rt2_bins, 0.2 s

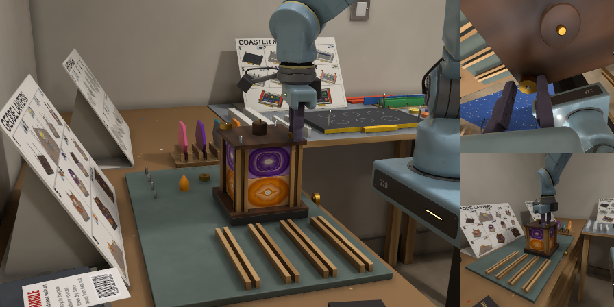R 454 61 179, 0 0 -100, -20 -98 0, 30. Base. Camera 806 905 406, -25 -92 -29, -97 26 0

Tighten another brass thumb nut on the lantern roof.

0 131 125 128 128 128 176 150 128 128 128
